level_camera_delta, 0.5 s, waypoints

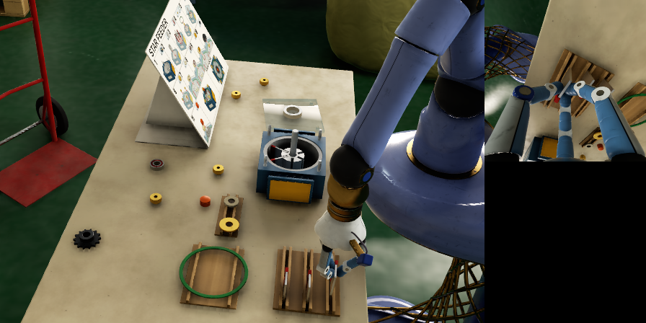R 210 899 832, 0 100 -1, -99 0 17, 1, tips 0 -12 144, 6 3 143, -6 4 143. Base. Camera 980, 3 61 79, 100 -4 0

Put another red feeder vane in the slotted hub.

R484444599503609502499t500510495i489493493m510494493
